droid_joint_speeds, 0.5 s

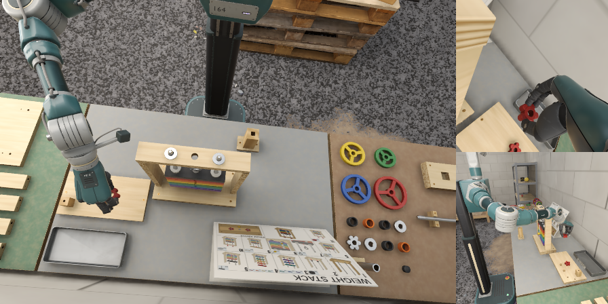R joints 65 60 -75 92 67 -46 16, 614 -264 210, 3 -1 -100, 94 33 2, 24, tips 15 28 124, 23 64 125, 7 71 125, -10 43 56, -22 42 51. Torso joints 759. Base. Camera 719 0 933, -35 7 -93, -8 99 10

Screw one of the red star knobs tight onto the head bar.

[0.25, -0.17, 0.13, 0.10, 0.49, -0.35, -0.66, 0.90, -0.001, -0.017, 0.007, 0.001, 0.008, 0.003, -0.001, 0.007, 0.003, 0.000, 0.000, 0.000, 0.000, 0.000, 0.000, 0.000, 0.000, 0.000, 0.000]
